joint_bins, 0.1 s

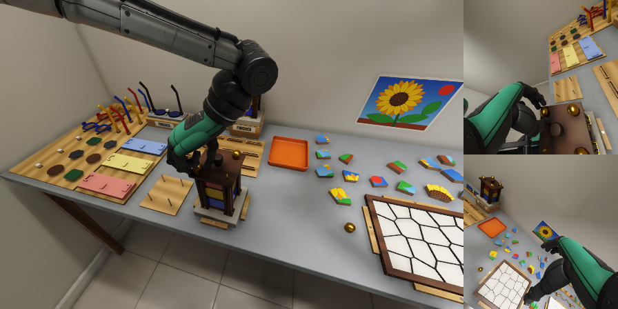R joints 128 80 -66 109 -87 105 -151, 408 -364 418, 1 0 -100, 100 -1 1, 96, tips 15 -12 123, 21 106 124, 4 106 125, -13 107 122, -28 104 102. L joints 141 20 -125 106 119 -102 171, 418 132 182, 0 0 -100, 24 -97 0, 24, tips 15 -27 124, 24 -66 125, 6 -66 125, -10 -40 66, -21 -39 59. Torso joints 207. Base. Head 9 33. Camera 161 13 461, 72 13 -68, 15 -99 -3

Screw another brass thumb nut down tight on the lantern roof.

128 128 128 128 128 128 128 255 128 128 128 128 128 128 128 128 128 128 128 128 128 128 128 127 128 128 128 128 128 128 49 128 125 128 128 132 128 128 131 128 128 128 128 128 128 128 128 128 128 128 128 128
